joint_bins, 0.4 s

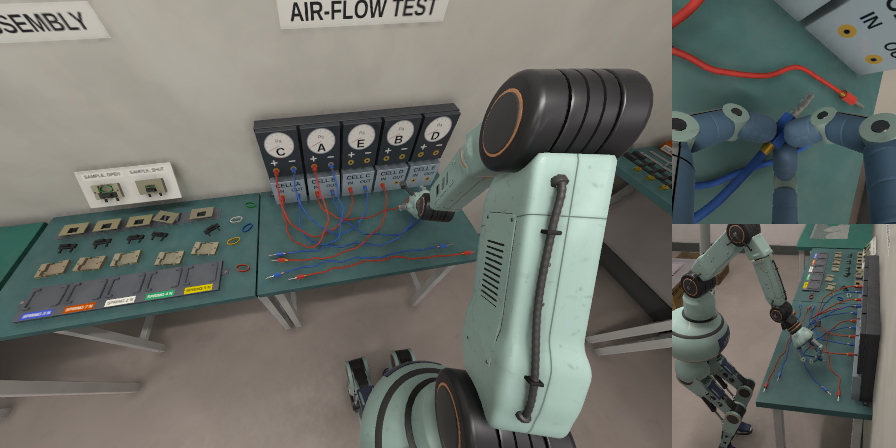R joints 17 31 121 2 -25 70, 536 -186 68, 66 -25 -71, -7 -96 27, 9, tips 0 -15 132, 8 4 131, -12 8 133. Torso joints 254. Base. Head -10 54. Camera 46 197 693, 58 -10 -81, -17 -98 0

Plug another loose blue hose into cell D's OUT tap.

134 140 102 30 140 173 0 128 127 128 128 128 128 127 129 129 128 128 128 128 128 128
